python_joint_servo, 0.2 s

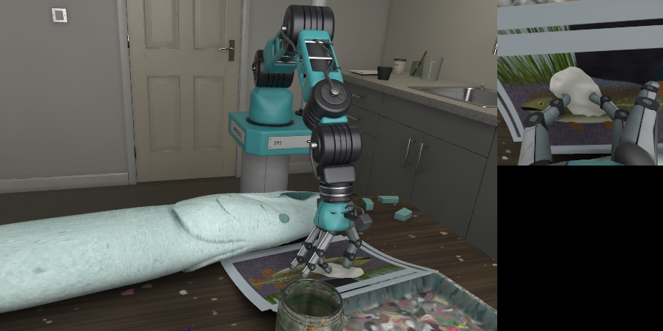R joints 9 65 69 -5 33 76, 671 -86 35, 22 3 -98, 13 -99 0, 25, tips 0 -21 122, 19 84 110, 0 19 123, -19 84 110. Camera 1208 -435 455, -89 28 -35, 28 96 5
arm.servo_j([0.164, 1.142, 1.211, -0.081, 0.577, 1.327])
arm.gripper.move(0.025)
arm.move_thumb(0.000, -0.021, 0.122)
arm.move_index(0.019, 0.084, 0.110)
arm.move_middle(0.000, 0.019, 0.123)
arm.move_ring(-0.019, 0.084, 0.110)

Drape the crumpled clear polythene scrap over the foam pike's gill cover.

arm.servo_j([0.161, 1.163, 1.194, -0.080, 0.569, 1.328])
arm.gripper.move(0.026)
arm.move_index(0.019, 0.087, 0.107)
arm.move_ring(-0.019, 0.087, 0.107)
